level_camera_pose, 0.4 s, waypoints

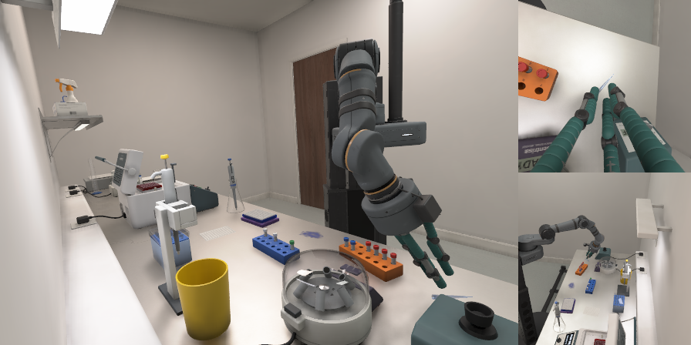R 326 309 468, 51 86 0, 86 -51 -2, 22. Base. Camera 364, -1 17 99, 100 8 0
R581577367551586500586449498022 B500500500

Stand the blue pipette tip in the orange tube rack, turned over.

R581587367554584498584446498022
